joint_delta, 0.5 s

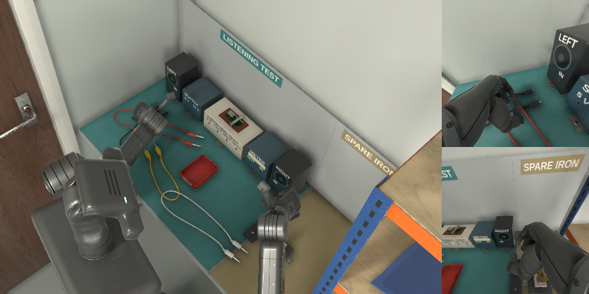R joints 41 19 -48 103 27 -65 76, 512 37 1000, 6 64 -77, 100 -9 0, 10, tips 18 29 107, 18 65 108, 6 43 74, -10 40 66, -22 39 60. L joints 7 17 25 89 -24 -73 94, 401 591 833, 44 16 -89, 30 -95 -3, 10, tips 18 -29 106, 18 -65 108, 6 -43 74, -10 -41 66, -21 -39 60. Torso joints 378. Base. Camera -63 -465 2311, 34 46 -82, 85 -53 5

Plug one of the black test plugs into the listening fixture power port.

R500500500500500500500501t500500499i500500500m500500501r500500500l501500501 L581505441347406535548501t500500500i500500500m500499500r500500500l501501500 B500500500
